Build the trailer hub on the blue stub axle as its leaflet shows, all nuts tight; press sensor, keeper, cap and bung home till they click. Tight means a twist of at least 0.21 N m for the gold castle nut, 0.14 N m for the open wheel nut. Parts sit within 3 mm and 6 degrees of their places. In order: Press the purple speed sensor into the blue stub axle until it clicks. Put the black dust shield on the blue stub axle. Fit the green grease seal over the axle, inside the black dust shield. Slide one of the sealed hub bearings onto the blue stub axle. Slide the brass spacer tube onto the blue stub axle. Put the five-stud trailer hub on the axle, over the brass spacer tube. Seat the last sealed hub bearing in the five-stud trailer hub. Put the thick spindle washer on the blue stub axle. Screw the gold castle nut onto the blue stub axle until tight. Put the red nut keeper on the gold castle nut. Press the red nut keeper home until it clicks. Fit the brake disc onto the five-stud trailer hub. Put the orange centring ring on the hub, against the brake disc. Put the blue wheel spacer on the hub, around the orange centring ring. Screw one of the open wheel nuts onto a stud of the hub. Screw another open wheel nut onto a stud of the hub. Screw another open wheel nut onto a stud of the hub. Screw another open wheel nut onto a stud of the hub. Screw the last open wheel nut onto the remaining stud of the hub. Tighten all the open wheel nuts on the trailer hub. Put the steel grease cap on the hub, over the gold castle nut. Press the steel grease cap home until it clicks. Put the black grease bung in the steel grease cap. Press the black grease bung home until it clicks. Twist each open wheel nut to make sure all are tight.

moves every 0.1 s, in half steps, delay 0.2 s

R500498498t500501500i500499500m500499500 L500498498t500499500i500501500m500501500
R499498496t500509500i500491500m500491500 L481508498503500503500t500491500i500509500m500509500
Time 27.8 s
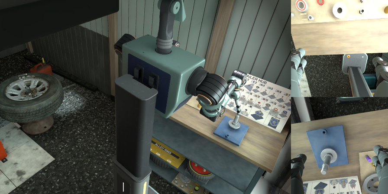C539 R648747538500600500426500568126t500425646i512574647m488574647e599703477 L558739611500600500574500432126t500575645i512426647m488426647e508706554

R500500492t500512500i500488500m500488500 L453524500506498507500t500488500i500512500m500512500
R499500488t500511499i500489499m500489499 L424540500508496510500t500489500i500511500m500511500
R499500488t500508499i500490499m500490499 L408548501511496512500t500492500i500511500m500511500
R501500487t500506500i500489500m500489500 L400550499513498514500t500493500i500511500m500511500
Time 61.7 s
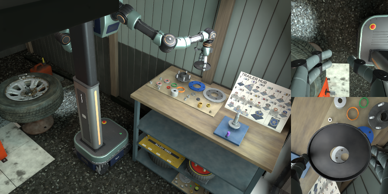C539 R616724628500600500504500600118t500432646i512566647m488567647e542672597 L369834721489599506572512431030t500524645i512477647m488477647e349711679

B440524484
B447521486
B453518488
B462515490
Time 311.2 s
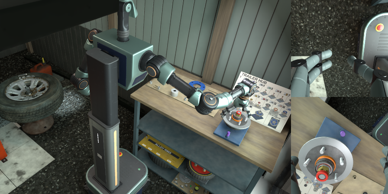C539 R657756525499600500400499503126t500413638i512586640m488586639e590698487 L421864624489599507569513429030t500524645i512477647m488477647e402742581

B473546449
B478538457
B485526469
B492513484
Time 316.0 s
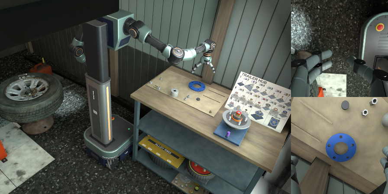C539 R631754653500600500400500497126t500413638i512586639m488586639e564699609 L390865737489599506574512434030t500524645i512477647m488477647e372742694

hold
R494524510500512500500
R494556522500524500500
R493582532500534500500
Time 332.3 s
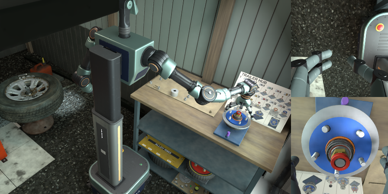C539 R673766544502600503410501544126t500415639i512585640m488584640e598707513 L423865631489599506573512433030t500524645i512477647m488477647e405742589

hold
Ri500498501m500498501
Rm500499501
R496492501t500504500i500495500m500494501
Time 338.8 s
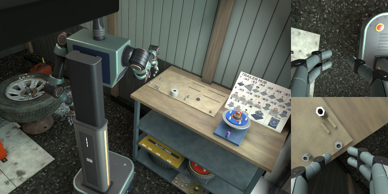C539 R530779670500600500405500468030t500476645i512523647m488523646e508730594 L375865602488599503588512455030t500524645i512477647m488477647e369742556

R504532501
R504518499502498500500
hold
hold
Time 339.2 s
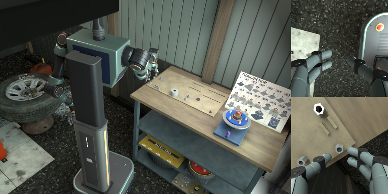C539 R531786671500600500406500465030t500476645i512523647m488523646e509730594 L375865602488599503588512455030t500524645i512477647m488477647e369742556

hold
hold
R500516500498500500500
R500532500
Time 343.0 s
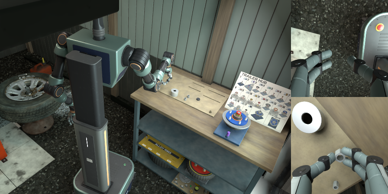C539 R560780647500600500404500473010t500485645i512512646m488513646e528738576 L375865602488599503588512455030t500524645i512477647m488477647e369742556

R583462429498508500500
R583462429498508500500
R583462431500508500500
R583462431500506500500
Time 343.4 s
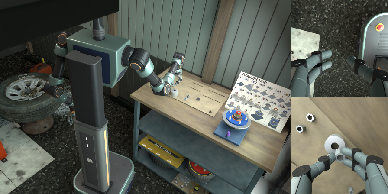C539 R577773632500600500402500479010t500485645i512512646m488513646e544736564 L375865602488599503588512455030t500524645i512477647m488477647e369742556

R579462432500506500500
R581460429500508500500
R581462431500508500500
R581462431500508500500
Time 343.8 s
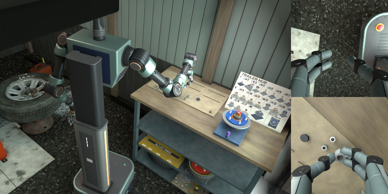C539 R594765618500600499401500483010t500485645i512512646m488513646e560727550 L375865602488599503588512455030t500524645i512477647m488477647e369742556

R579462432500508500500
R567468440500506498500
R549474454500504498500
R527484476
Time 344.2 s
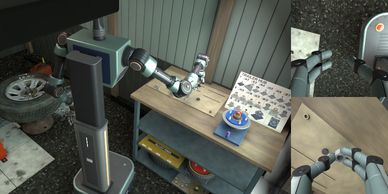C539 R612757603499600499401499489010t500485645i512512646m488513646e570715538 L375865602488599503588512455030t500524645i512477647m488477647e369742556

R509492492
hold
hold
hold
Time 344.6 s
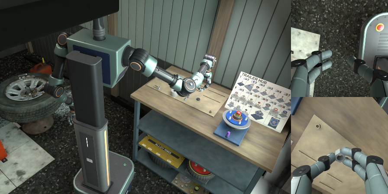C539 R619754597500600499400500491010t500485645i512512646m488513646e573709534 L375865602488599503588512455030t500524645i512477647m488477647e369742556

hold
R494496499
R492496500
hold
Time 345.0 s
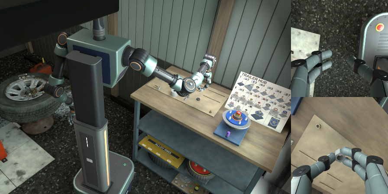C539 R619754597500600499400500491010t500485645i512512646m488513646e573709534 L375865602488599503588512455030t500524645i512477647m488477647e369742556

hold
R498498498
hold
B501497496
B503486484
B506471467
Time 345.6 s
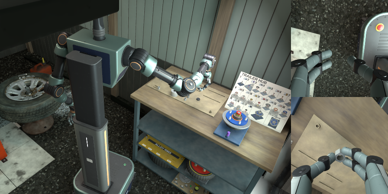C539 R618754598500600499400500491010t500485645i512512646m488513646e573709534 L375865602488599503588512455030t500524645i512477647m488477647e369742556

B509456451
B511447441
B511443438
B510449443
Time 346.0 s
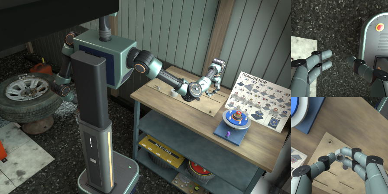C539 R635753576501600499400501502010t500485645i512512646m488513646e582709521 L394865606489599504583511446030t500524645i512477647m488477647e380742560

B508459454
B505476471
B501491488
hold
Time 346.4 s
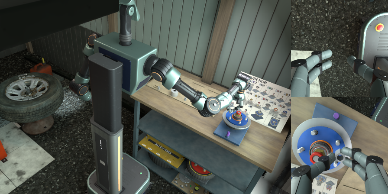C539 R660755541499600500401499517010t500485645i512512646m488513646e598709493 L425864607489599506574513434030t500524645i512477647m488477647e405742565

hold
hold
hold
hold
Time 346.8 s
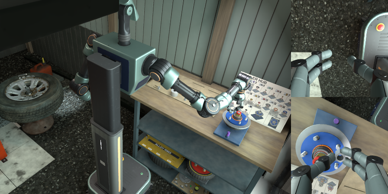C539 R658753540500600499402500518010t500485645i512512646m488513646e599709489 L425865608490599506573512433030t500524645i512477647m488477647e407742566

hold
hold
hold
hold
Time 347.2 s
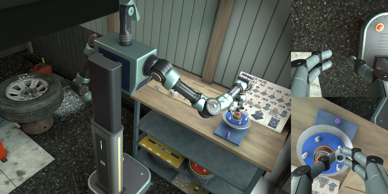C539 R659755539500600499402500518010t500485645i512512646m488513646e599709490 L426865608489599506573512433030t500524645i512477647m488477647e407742565

R498514502
R503530503500502500500
R501536506502502500500
R501528506502502500500
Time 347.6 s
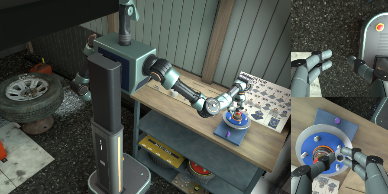C539 R659756539500600499402500518010t500485645i512512646m488513646e598710490 L426865608490599506573512433030t500524645i512477647m488477647e407742565

R498514502
hold
R498498498
hold
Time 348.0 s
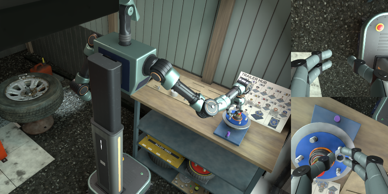C539 R660762540499600500402499519010t500485645i512512646m488513646e597713492 L426865608489599506573512433030t500524645i512477647m488477647e407742565

hold
R496506499
R494516499502500502500
R494524499
R498526500
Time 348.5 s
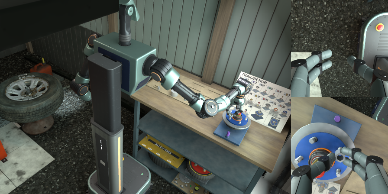C539 R660763540500600500402500519010t500485645i512512646m488513646e597713492 L426865608489599506573512433030t500524645i512477647m488477647e407742565

R498516500
Rt500508497i500496499
hold
hold
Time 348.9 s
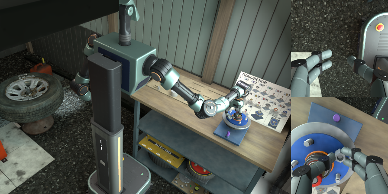C539 R660767540499600501402499519010t500485645i512512646m488513646e596715493 L426865608490599506573512433030t500524645i512477647m488477647e407742565

R500498498502528508500t500509496i500495498m500493497
R501498496503558514500i500494498m500492497
R501498496503586512500t500510496
R497498495501600504500t500509497
R497498495500608500500i500493498
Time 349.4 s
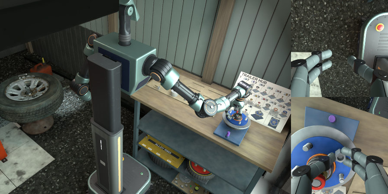C539 R660767540494600503408494538010t500486644i512512646m488513646e597714494 L426865608490599506573512433030t500524645i512477647m488477647e407742565

R495496495500612500500
R495498495500614500500
R495498495500612500500
R495498497500612500500
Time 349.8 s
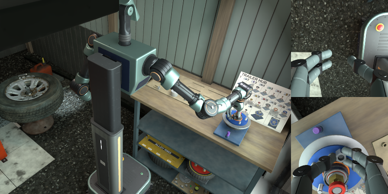C539 R659767539497600507459492591009t500487644i512512647m488513646e597713490 L426865608490599506573512433030t500524645i512477647m488477647e407742565

R495498497500610500500
R496498499500612500500i500491497m500489496
R496498499500610500500
R496498499498612500500
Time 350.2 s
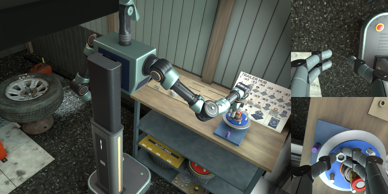C539 R659767539503600508537492592009t500487644i512513647m488514647e595711485 L426865608490599506573512433030t500524645i512477647m488477647e407742565

R496498499498612500500
R496498501500614500500
R498498500500616500500
R498498500498620500500
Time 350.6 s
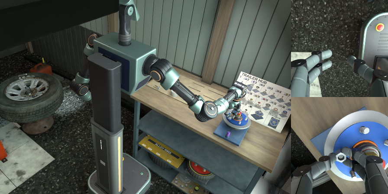C539 R658767540507600503593492537009t500487644i512513647m488513646e595713485 L426865608489599506573512433030t500524645i512477647m488477647e407742565

R498498500498622500500
R498498500498624500500
R500498500500622498500
R500498500500622498500
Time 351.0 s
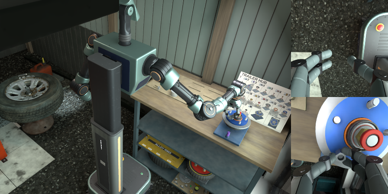C539 R659767540507600497589492454009t500486645i512512647m488513646e595716491 L426865608489599506573512433030t500524645i512477647m488477647e407742565

R500498498500620500500
R502498498500622500500m500492496
R502498498498622500500
R502498498498614500500
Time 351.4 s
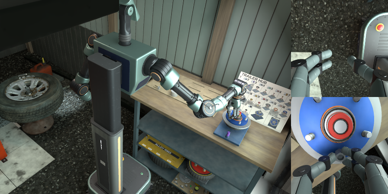C539 R659767541502600493521492403009t500486645i512512647m488512646e596718496 L426865608489599506573512433030t500524645i512477647m488477647e407742565

R500498498500578500500
R500498498500534500500
hold
hold
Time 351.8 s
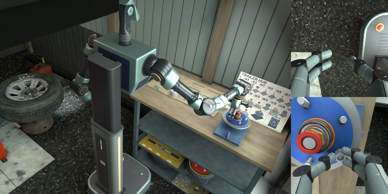C539 R660767541496600493448492415009t500486645i512511647m488512646e597717500 L426865608490599506573512433030t500524645i512477647m488477647e407742565

R496496499t500508497i500494498m500493498
R494496501500496500500t500503499i500498499m500497499
R494490501500478500500t500499500i500501500m500501500
R494484501500454500500t500498500i500502500m500502500
